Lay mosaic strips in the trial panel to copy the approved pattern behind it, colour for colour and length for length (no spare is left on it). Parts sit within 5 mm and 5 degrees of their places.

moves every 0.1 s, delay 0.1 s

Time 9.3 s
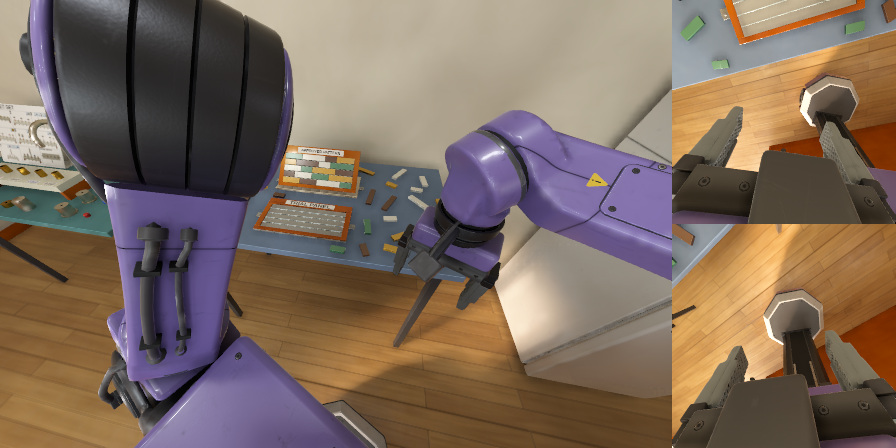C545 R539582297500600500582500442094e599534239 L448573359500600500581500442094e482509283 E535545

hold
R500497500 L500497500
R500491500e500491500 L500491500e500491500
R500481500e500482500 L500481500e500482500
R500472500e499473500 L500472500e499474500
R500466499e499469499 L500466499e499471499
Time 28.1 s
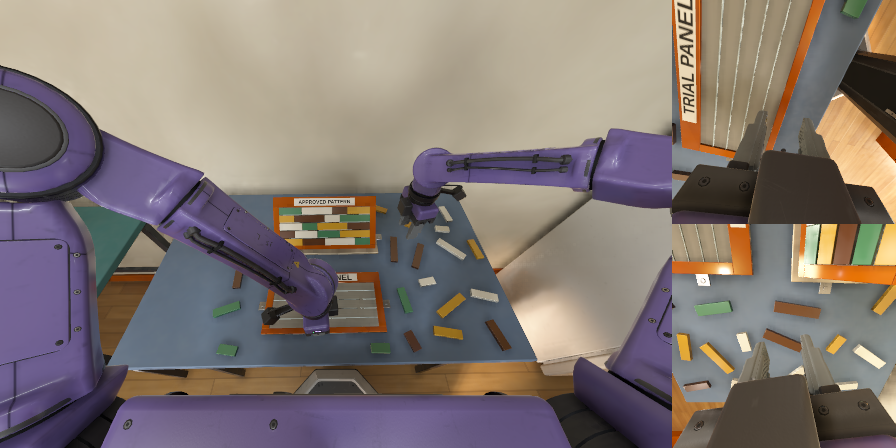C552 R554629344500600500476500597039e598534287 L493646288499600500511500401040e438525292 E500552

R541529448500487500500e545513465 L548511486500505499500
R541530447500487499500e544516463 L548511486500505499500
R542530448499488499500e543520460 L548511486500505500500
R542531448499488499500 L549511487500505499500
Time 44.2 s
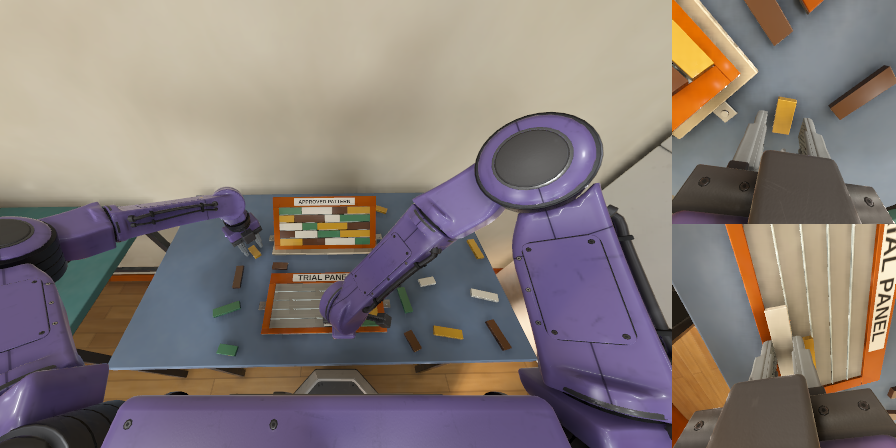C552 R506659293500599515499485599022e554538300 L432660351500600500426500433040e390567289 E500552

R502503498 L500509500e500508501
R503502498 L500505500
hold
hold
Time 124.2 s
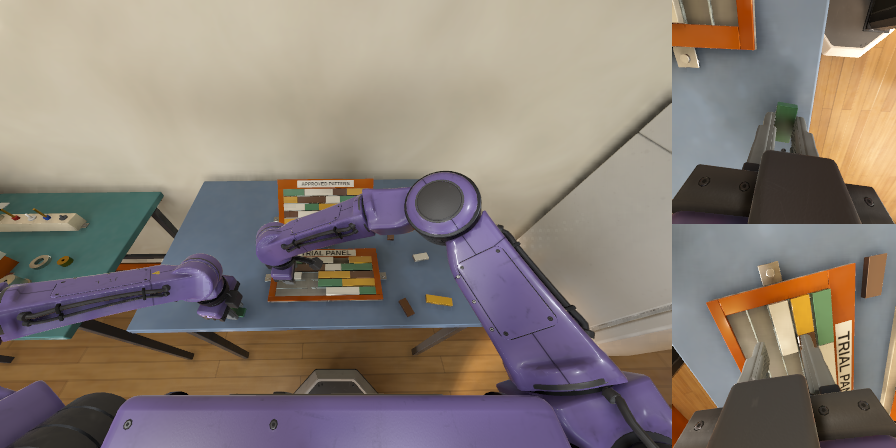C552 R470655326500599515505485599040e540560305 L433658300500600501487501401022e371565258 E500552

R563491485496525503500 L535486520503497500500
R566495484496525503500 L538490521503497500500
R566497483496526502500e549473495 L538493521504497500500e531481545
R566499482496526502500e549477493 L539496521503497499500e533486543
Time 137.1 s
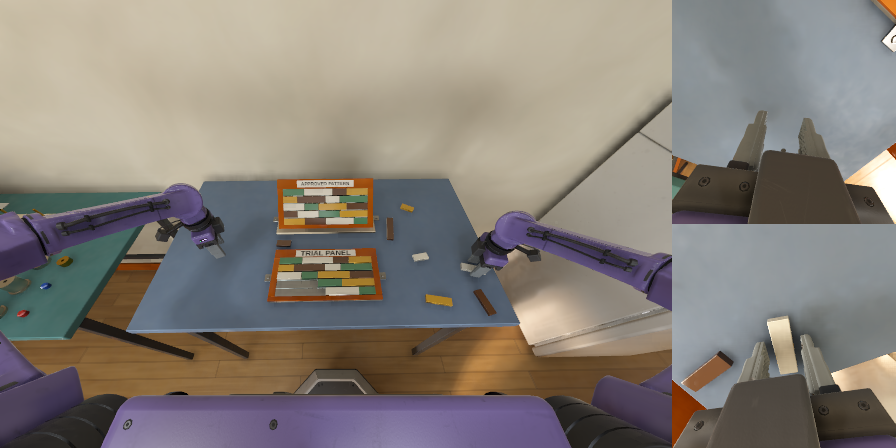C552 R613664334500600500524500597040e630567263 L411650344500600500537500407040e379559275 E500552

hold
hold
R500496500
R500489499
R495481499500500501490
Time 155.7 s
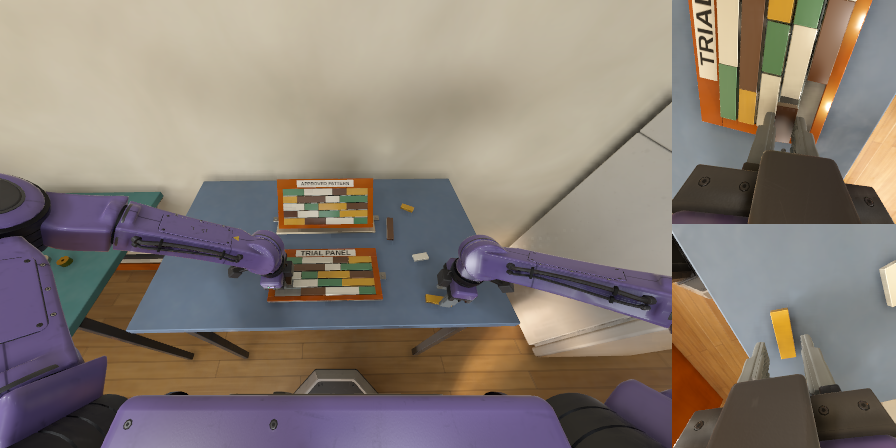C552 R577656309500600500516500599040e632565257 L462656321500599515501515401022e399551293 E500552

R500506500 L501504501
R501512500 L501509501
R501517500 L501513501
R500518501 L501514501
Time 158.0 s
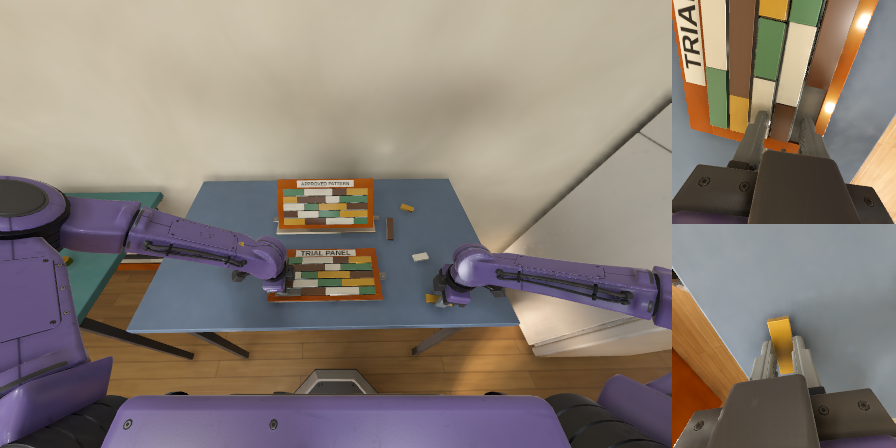C552 R577664309500600500516500599022e630564262 L463661320500599515501515401040e400554295 E500552

R485475500501499500500 L485477507499497499500
R470473501e492486515 L469477514498493499500e473493475
R452475502502498500500 L452480522496490499500e465499469
R438479504502497500500 L439485528495488499500e463505466
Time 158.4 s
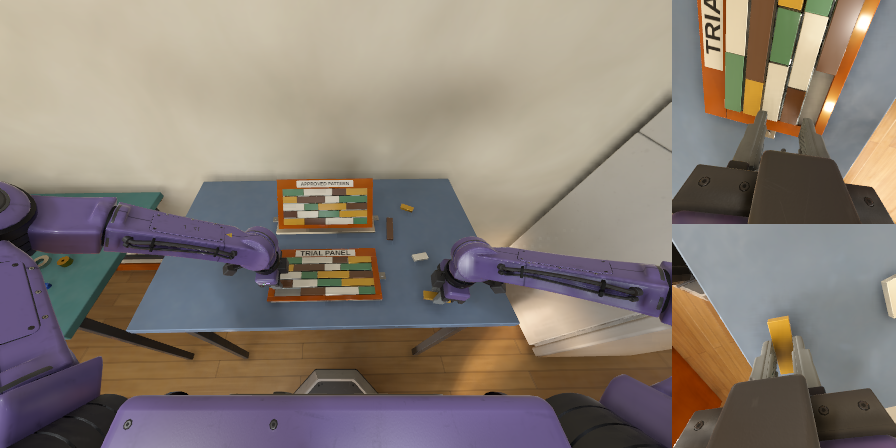C552 R572656309500600501515499599022e630562262 L457654323500599514505514401040e396551291 E500552

R429484504503497500500 L432489531494487498500e466508467
R425489504503496501500 L430493532494486498500e472510471
R424493502503497501500 L429495532494485499500e478511477
R424496502502496501500 L431496531495486499500
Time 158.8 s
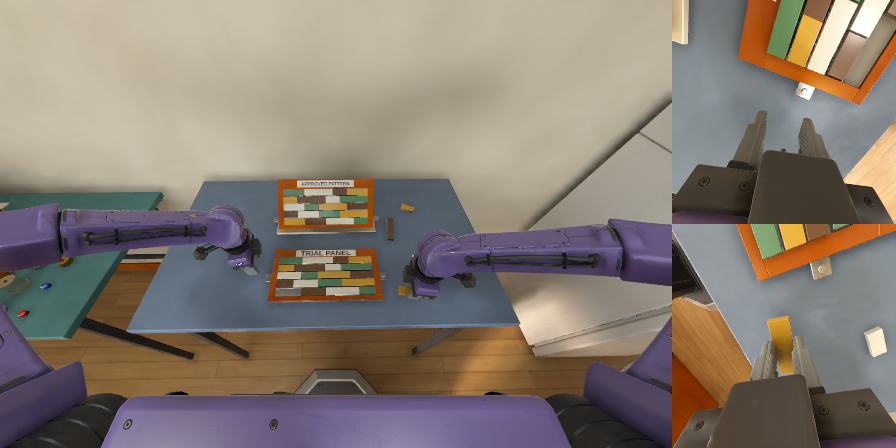C552 R552651311501600504512496599022e619553278 L438651332500600507519507402040e385553280 E500552

R424498503503497501500 L433497529495486500500
R423500503503496501500e432495544 L441498526495488500500
R423501503503497501500e432500538 L452499521496490500500
R423502503503497501500e431505532 L467499515497493500500
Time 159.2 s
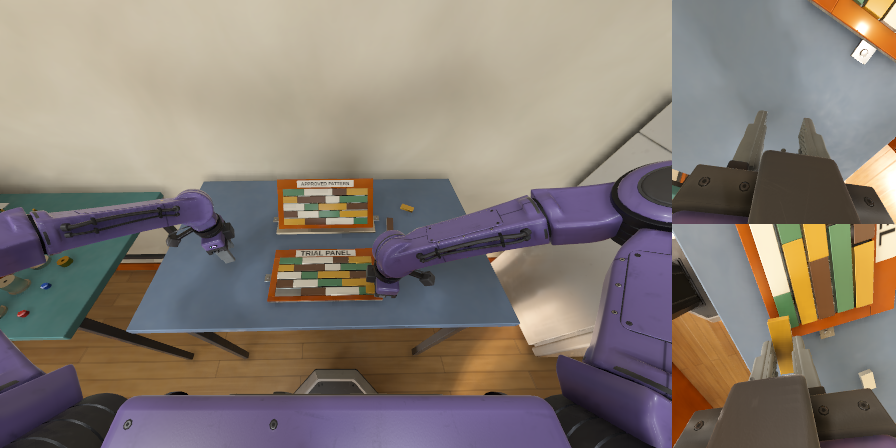C552 R529651312501600507508493599022e599548295 L418650341500600502533501406040e381555276 E500552

R424503503503497501500e430506526 L481499509
R424504503503497501500e430509521
R424505503503496501500e431513516
R423505504503496501500e431513510
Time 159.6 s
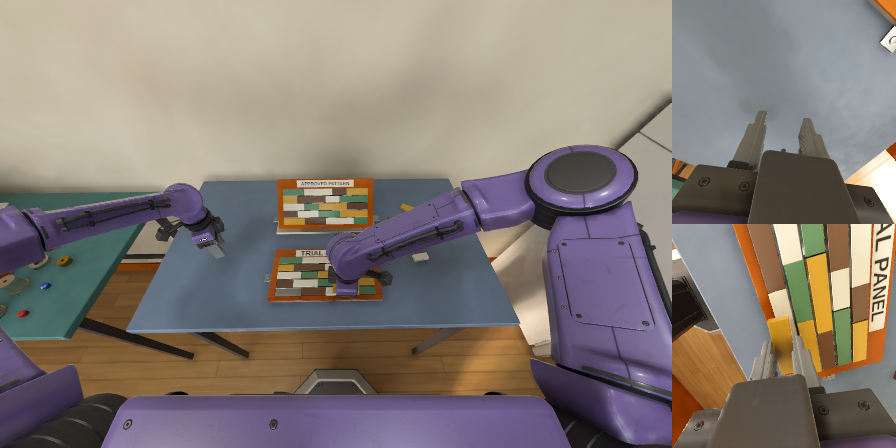C552 R506652313501600509505490599022e578550304 L411650344500600500537500407040e381557276 E500552

R424505504503496501500e432516505
R425505504503497501500e436519501
R429505504503497501500
R438506503503498500500
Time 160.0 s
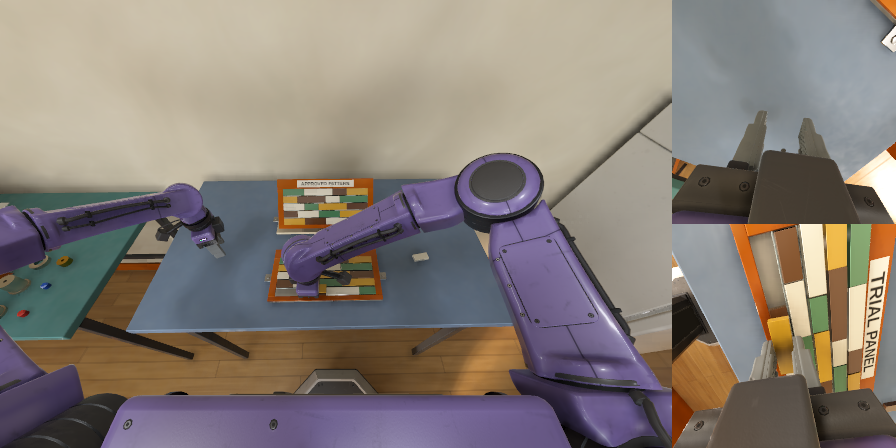C552 R483654314501599512501488599022e557554306 L411650345500600500537500407040e381556276 E500552

R450506503503498501500
R465506503
R480504502501499501500
hold
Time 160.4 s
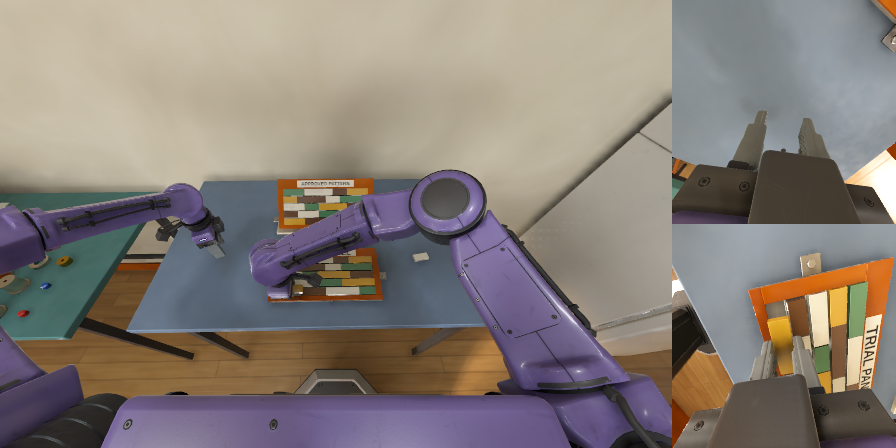C552 R467656314500599514499486599022e542560305 L411650345500600500537500407040e381556276 E500552

hold
hold
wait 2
R500505500
R500511500e498509501
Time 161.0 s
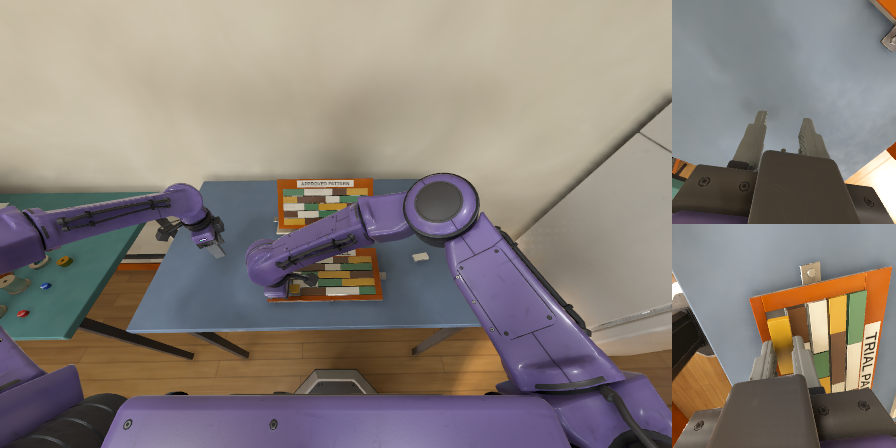C552 R466656315500599514499486599022e540561304 L411650345500600500537500407040e381556276 E500552

R500515500e497512501
R500515500e497512501
R500511499
R500507498
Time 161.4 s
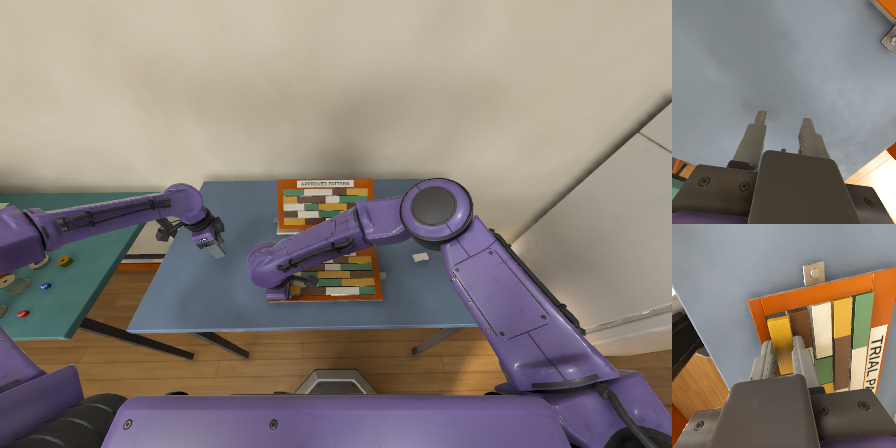C552 R466660315500599514499486599022e539563304 L411650345500600500537500407040e381557276 E500552

R500504498
R500502498
hold
hold
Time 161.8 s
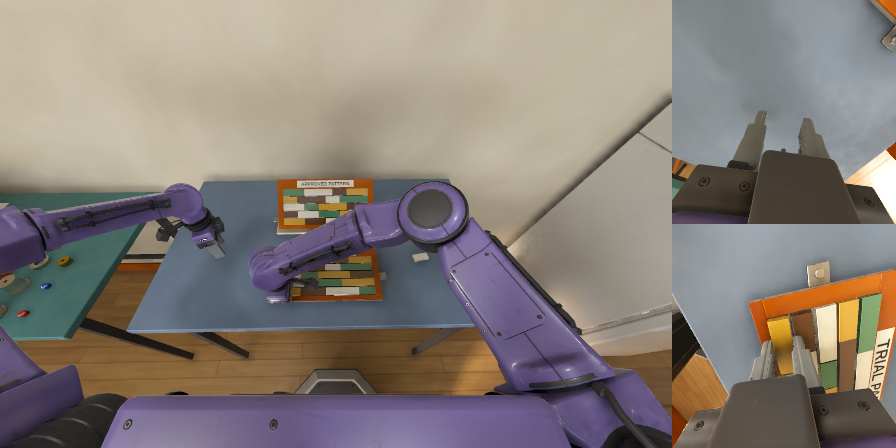C552 R466662314500599515499485599022e538565304 L411650345500600500537500407040e381557276 E500552

R500500499500500500518
hold
hold
hold
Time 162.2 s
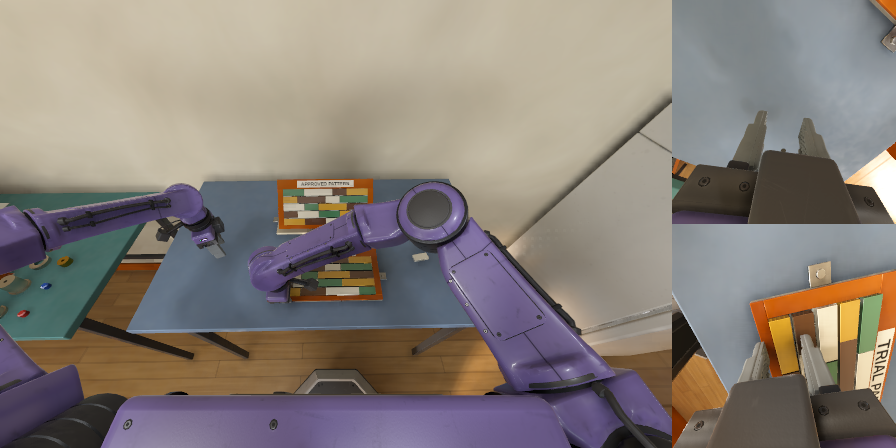C552 R466662314500599515499485599040e538565304 L411650345500600500537500407040e381557276 E500552

R500499500
R500493500
R502486501
R511479503500501500500
R524477507499502500500e526482505
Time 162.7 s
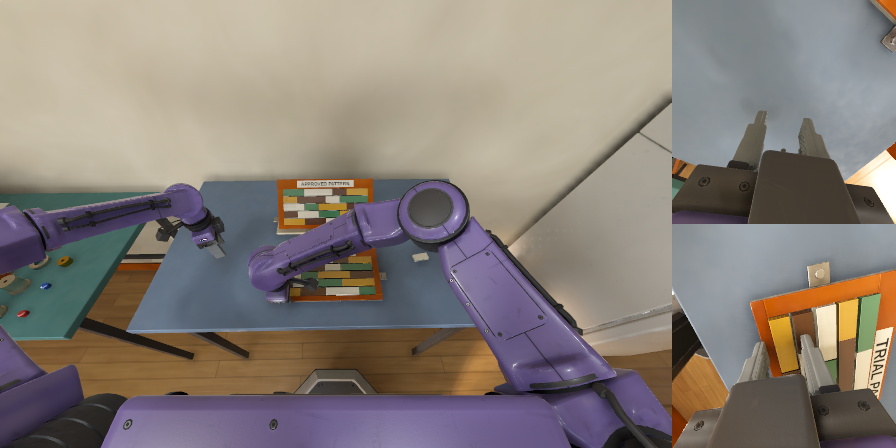C552 R466660314500599515499485599040e539563304 L411650345500600500537500407040e381557276 E500552

R541477512499504500500e542479507
R557480517498506501500e555481508
R567483520497507501500e563480505
R571487521497507501500e567484502
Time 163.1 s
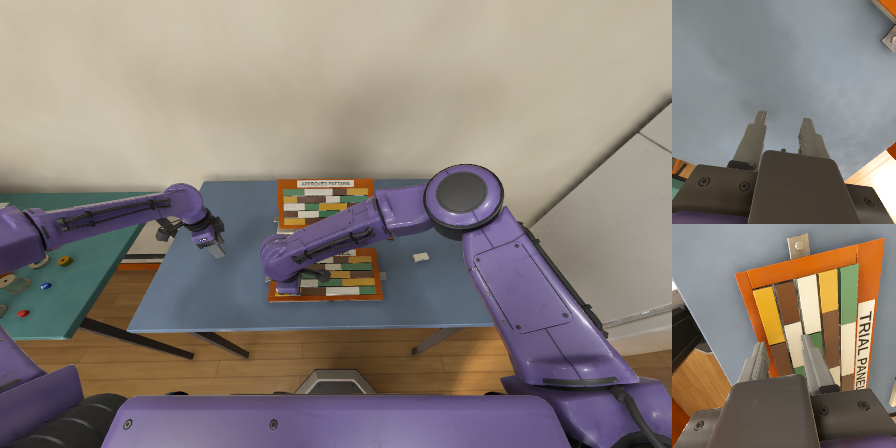C552 R476653317500599514502486599040e549557306 L411650345500600500537500407040e381557276 E500552

R573489521497507500500e568486497
R573490521497507500500e567490493
R574492521497507500500e567494489
R574492522496507500500e565496485
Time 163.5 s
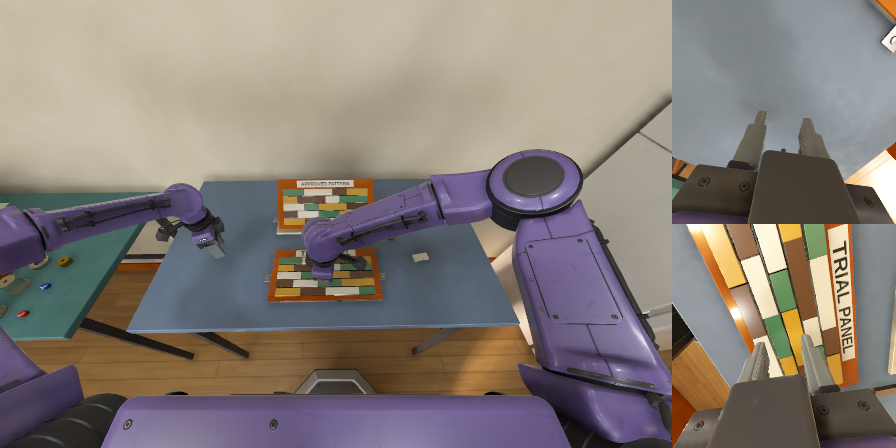C552 R497649323499599511509489599040e569553306 L411650345500600500537500407040e381557276 E500552

R574493522496507500500e563498481
R574493522497507500500e559500478
R574494521497507500500e557502475
R574494521497507500500e553504473
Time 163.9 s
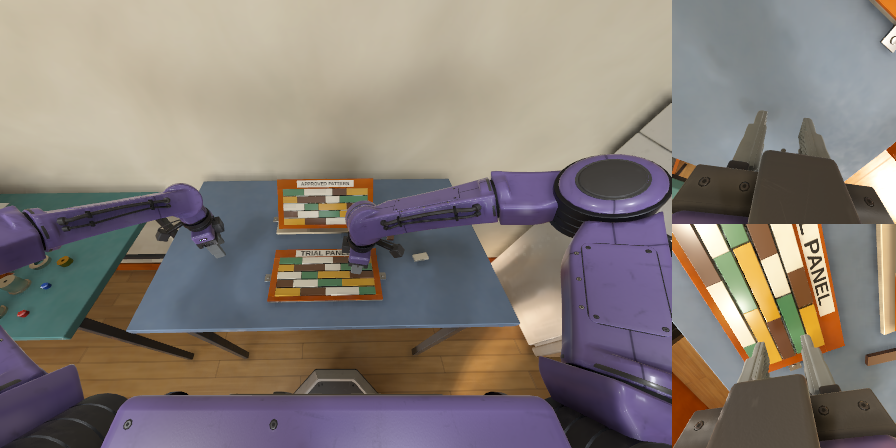C552 R520647330499600508517493598040e589552301 L411650345500600500537500407040e381557276 E500552

R574494521497507500500e549505471
R574494521497507500500e543506471
R574494521497507500500e539507471
R573495521497507499500e534509473
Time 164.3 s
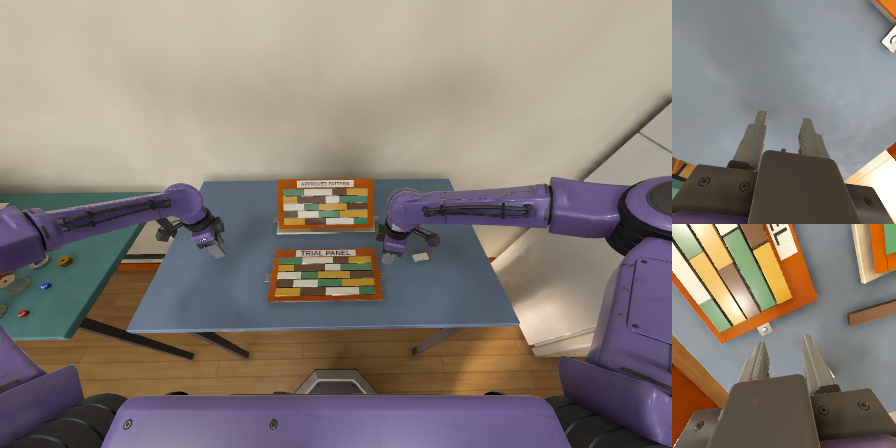C552 R542645337499600505524496597040e605553292 L411650345500600500537500407040e381557276 E500552

R570495520497507499500
R565496519497507499500
R555496516498506500500
R543498513
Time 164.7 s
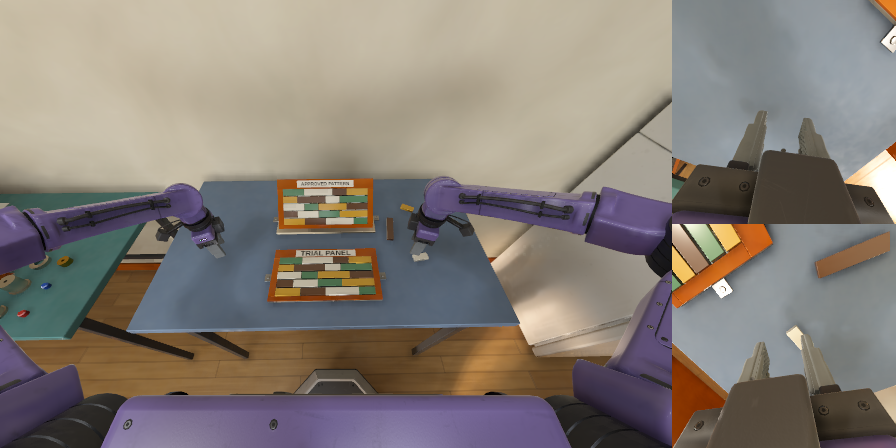C552 R564643343500600501531499595040e615556284 L411650345500600500537500407040e381557276 E500552

R527499508
R514500504500501499500
hold
hold
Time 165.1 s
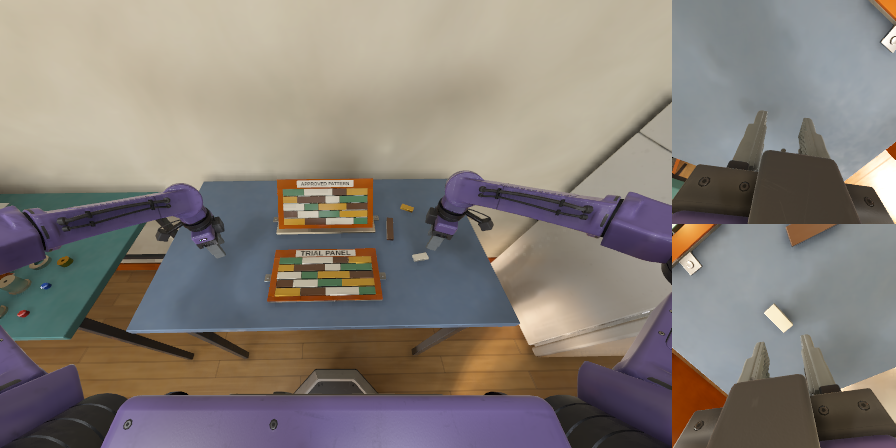C552 R575643346499600500534500594040e618557281 L411650345500600500537500407040e381557276 E500552

hold
hold
hold
hold
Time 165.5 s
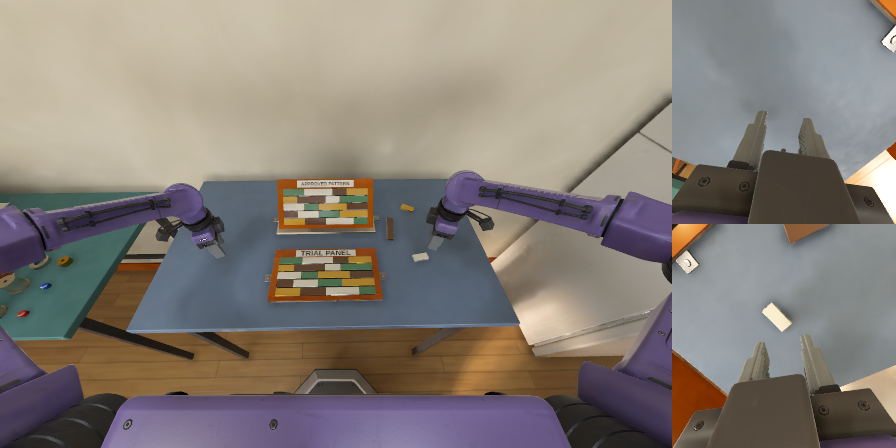C552 R576643346500600500535500594040e618557281 L411650345500600500537500407040e381557276 E500552

hold
hold
hold
hold
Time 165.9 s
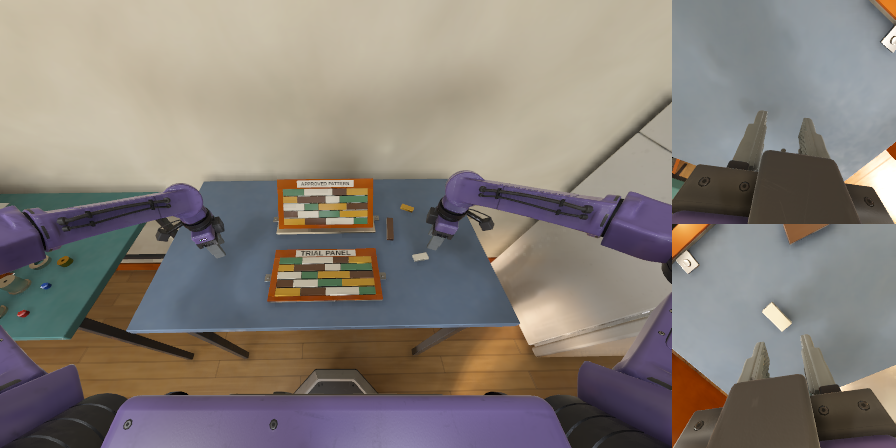C552 R576643347500600500535499594040e618557281 L411650345500600500537500407040e381557276 E500552

hold
hold
hold
hold
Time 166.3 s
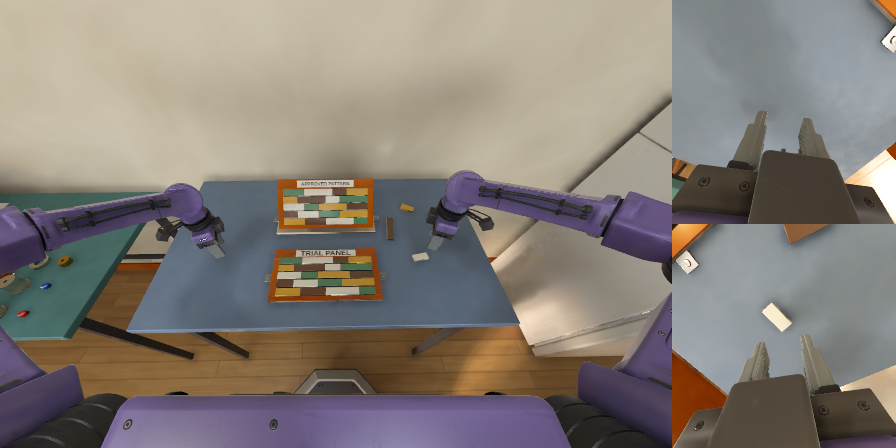C552 R576643347500600500535499594040e618557281 L411650345500600500537500407040e381557276 E500552

done
